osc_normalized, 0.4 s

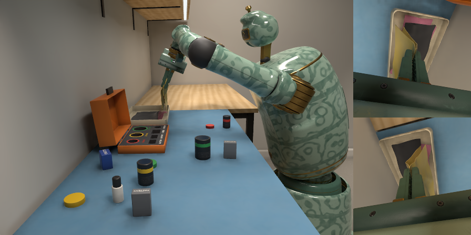R 631 -217 973, 37 8 -92, -92 -6 -38, 3. L 614 -7 952, 39 -1 -92, 92 6 39, 4. Base. Camera 454 1095 1087, 10 -96 -24, -100 -10 -3

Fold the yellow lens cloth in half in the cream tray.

[0.396, 0.023, -0.050, 0.014, -0.166, 0.001, 1.00, 0.403, 0.022, -0.044, 0.010, -0.160, -0.010, 0.98, 0.000, 0.000, 0.000]
